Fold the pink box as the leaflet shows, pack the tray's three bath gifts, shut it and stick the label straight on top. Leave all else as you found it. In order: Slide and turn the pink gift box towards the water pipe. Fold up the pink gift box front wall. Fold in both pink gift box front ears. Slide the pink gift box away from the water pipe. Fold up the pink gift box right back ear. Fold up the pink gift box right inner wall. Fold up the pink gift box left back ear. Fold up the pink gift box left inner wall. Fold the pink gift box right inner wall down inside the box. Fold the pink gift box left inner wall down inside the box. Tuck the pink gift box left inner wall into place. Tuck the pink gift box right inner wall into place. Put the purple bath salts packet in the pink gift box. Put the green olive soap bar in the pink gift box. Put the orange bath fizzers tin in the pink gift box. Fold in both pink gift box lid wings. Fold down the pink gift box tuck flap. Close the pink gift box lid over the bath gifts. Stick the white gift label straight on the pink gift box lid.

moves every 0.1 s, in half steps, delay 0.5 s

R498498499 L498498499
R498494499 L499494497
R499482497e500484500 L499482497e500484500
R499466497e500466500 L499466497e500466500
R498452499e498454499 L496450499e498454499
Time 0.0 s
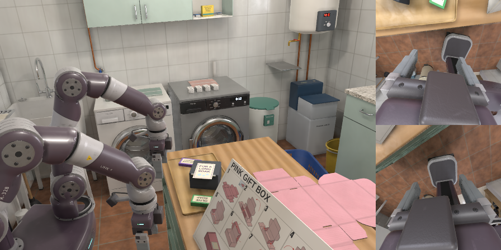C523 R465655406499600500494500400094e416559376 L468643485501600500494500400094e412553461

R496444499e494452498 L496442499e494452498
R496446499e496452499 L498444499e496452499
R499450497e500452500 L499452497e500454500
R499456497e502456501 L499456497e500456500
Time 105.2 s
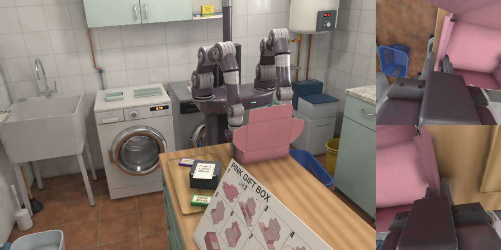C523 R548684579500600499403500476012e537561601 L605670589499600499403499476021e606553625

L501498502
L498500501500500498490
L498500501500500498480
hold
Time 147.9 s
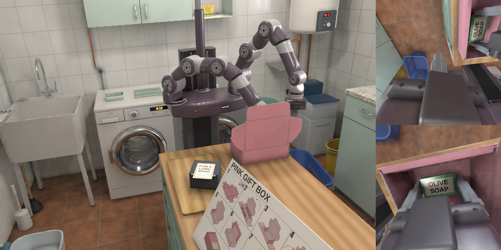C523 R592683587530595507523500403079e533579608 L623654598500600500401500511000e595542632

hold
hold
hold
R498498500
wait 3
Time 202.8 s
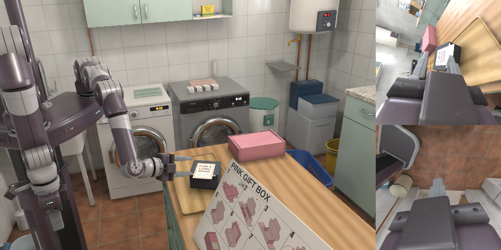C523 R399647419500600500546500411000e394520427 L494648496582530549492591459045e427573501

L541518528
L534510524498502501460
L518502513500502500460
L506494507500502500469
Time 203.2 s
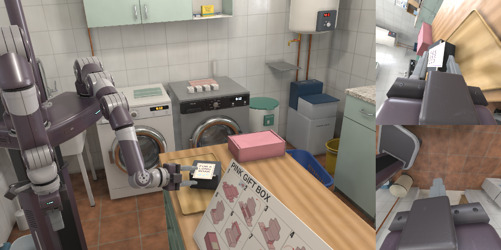C523 R399647419500600500546500411000e394520427 L499660499582530549492591459045e428586505

L499494504
hold
L499504502
hold
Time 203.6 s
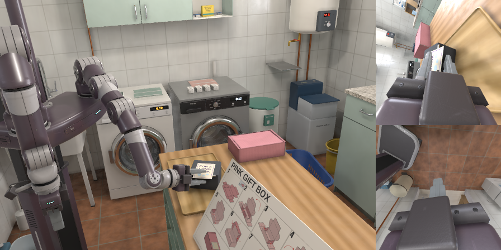C523 R399647419500600500546500411000e394520427 L507664504582530549492591459016e433593510

hold
L497478490
L494454479
L491432467
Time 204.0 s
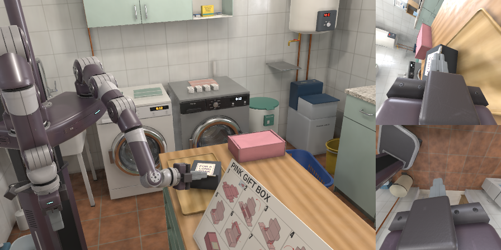C523 R399647419500600500546500411000e394520427 L507662504582529549492591460000e433592510

L489428468
L491430469
L492440473
L496462487
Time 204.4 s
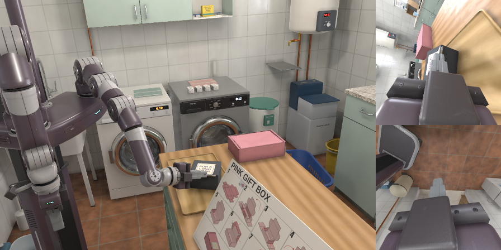C523 R400647419500600500546500411000e394520427 L507660503582529549492591459000e433591510

L499484496
hold
hold
hold
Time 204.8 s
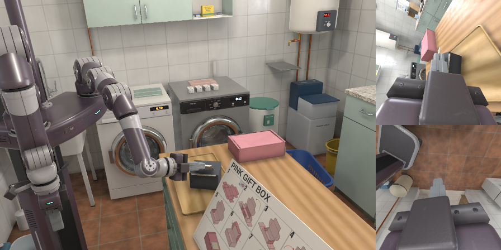C523 R399647418500600500546500411000e394520427 L505646495582530548491591459000e432577505

hold
L497498503
hold
L497498503
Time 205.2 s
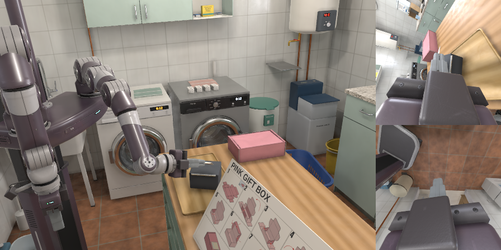C523 R399647419500600500546500411000e394520427 L505643494582530548491591459000e432574504

hold
hold
hold
B500502500
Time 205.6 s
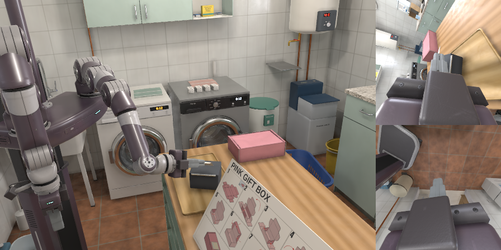C523 R399647419500600500546500411000e394520427 L505643494582530548491591459000e432574504

B499507499
B497514497
B495522495
B493530494
B492538493
B491544492
B490550490
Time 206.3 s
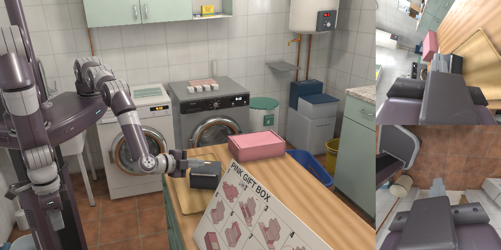C523 R399647419500600500546500411000e394520428 L505643494582530548491591459000e432574505

B489556489
B488561488
B487564488
B486567487
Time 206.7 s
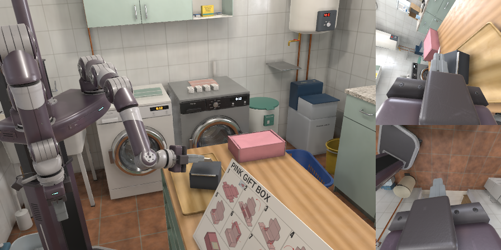C523 R398647431500600500545500411000e393519440 L505643504583530547490591459000e432574516

B486570486
B485572486
B485573486
B485573486
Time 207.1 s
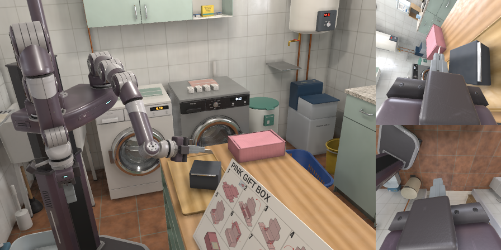C523 R397647453500600500542500409000e393520462 L507643523584530544489591459000e434574537

B486572486
B486570487
B487567487
B487564488
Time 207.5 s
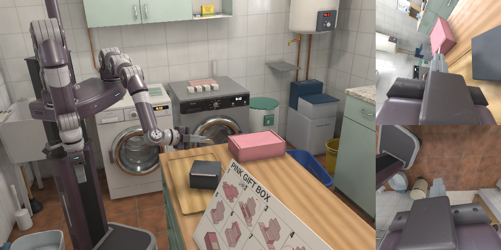C523 R397647481500600500538500408000e392520490 L509643547586530541488591460000e437574564

B488559488
B489554489
B490549490
B491543492
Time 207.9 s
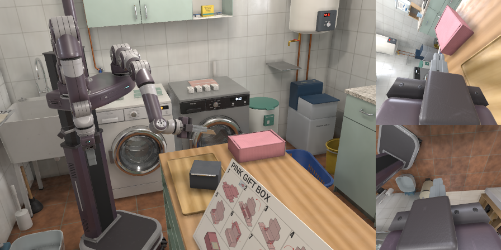C523 R397647507500600500535500406000e394520519 L512643569588530538486591460000e441574592

B493535494
B494528495
B496521496
B497513497
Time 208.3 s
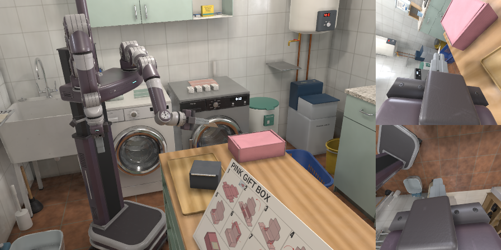C523 R399647535500600500531500405000e395520544 L516643593589530534485591461000e445574614

B499506498
B502505497
B507510492
B513518485
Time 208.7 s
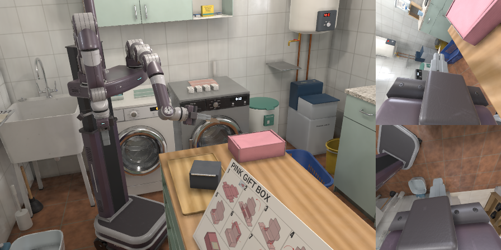C523 R401647551500600500530500404000e397520559 L518643606590530532484591461000e448574629

B519526479
B524533474
B528540469
B532545464
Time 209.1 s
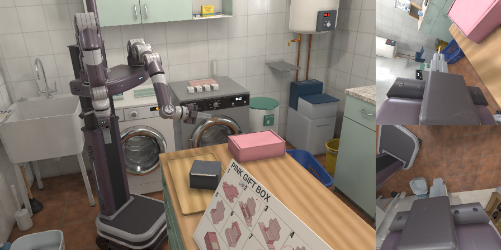C523 R401647554500600500529500404000e398520563 L519643608590530532483591461000e449574632

B536549460
B539553457
B542556455
B543557454
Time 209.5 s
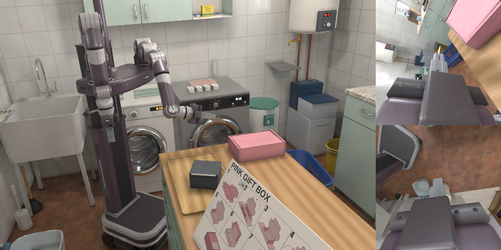C523 R405647559500600500523500403000e403519568 L526643606592530527481591462000e458574634

B543558454
B542557454
B542556454
B540554456
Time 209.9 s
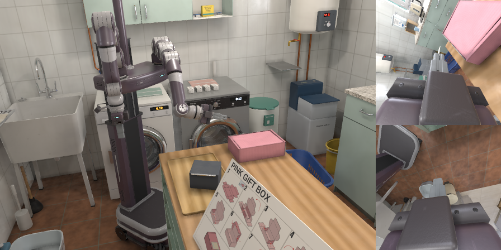C523 R415647568500600500512500401000e413520577 L540643601594530516477591465000e476574637

B537551459
B533546463
B530540468
B525534473
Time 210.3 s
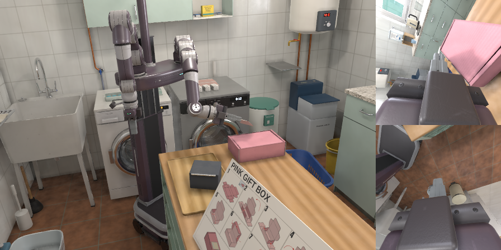C523 R427647576500600500500500400000e428520587 L556643594595530505473591468000e498574637

B520528478
B514521483
B509513489
B504506495
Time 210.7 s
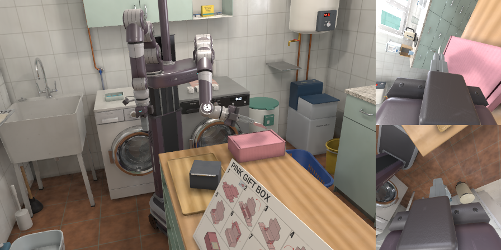C523 R441647584500600500486500401000e441520594 L571643584595530492469591472000e517574635

hold
hold
hold
hold
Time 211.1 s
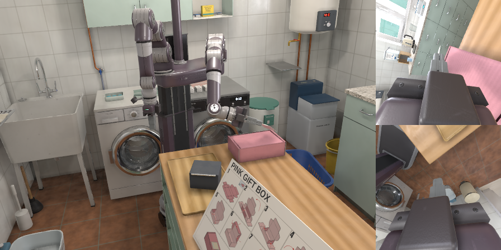C523 R449647587500600500480500402000e449520597 L578643578594530485467591474000e527574633

hold
hold
hold
hold
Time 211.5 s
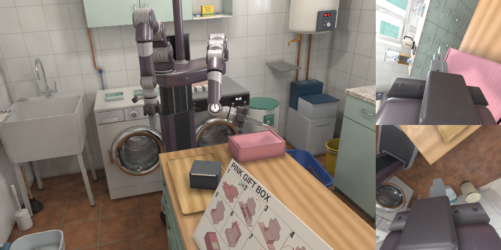C523 R449647587500600500479500402000e450520597 L578643578594530484467591474000e529574633

L499492504508514491500
L501486506515530481500
L502484508520542477500
R508498503 L500482507525548478500
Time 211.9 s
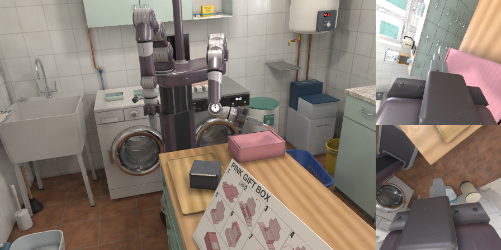C523 R449647587500600500479500402000e450520597 L579643578594530484467591474000e529574632

R546496500500504500500 L499482509528554480500
R588494495498508499500 L496484509526560486500
R619494492499510497500 L498490511524562497500
R632494491498510496500 L495492514520562506500
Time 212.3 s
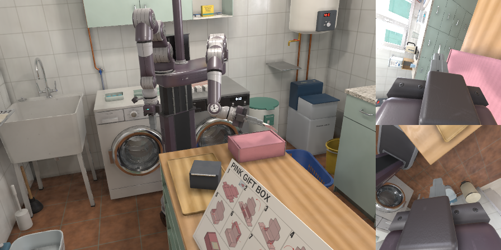C523 R449647587500600500479500402000e450520597 L579642578594525476471594482000e529572632

R635492490498510496500 L492494516514560515500
R636490488499510494500 L488496518511558522500
R635490486499510494500 L488500518505554528500
R635490486498510496500 L489504519501552530500
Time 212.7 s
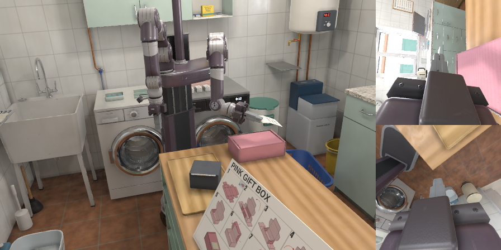C523 R458647587500600500476500403000e458519596 L578638579582520446483598510000e532562633

R637492487498510496500 L488508521498550532500
R638492490499510494500 L490510522495550533500
R637494491501510496500 L490512522494550530500
R635494490501510496500 L490514522492550526500
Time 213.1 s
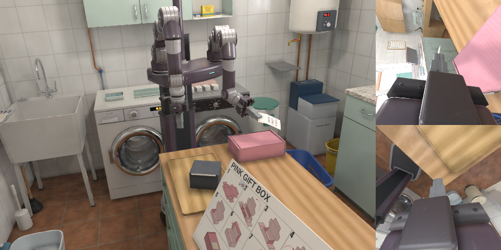C523 R485646585501600499469499405000e479520599 L576637582549534420483594529000e547549636

R633492489499512494500 L490514522489550519500
R632492491499512494500 L491514520489550512500
R632494491498510496500 L494514520489548505500
R630494489498510496500 L494516520490546500500
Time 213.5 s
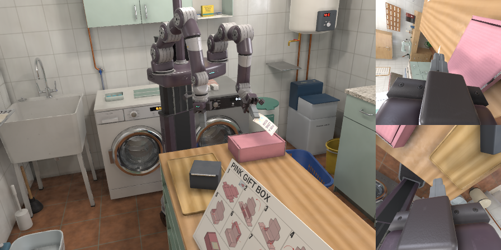C523 R509645582503600497463499407000e496522604 L574639585515540410475590536000e567547642

R620494490499510494500 L496514517492540497500
R608494491499508494500 L495512514495534494500
R592496492498508496500 L496506509497520493500
R577496494498506496500
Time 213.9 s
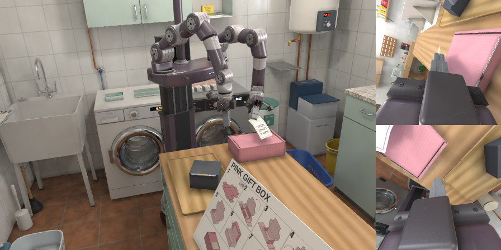C523 R541644579504600497455499411000e510529609 L571643590472533410475588541000e583555649

R544496496
hold
R500498500
hold
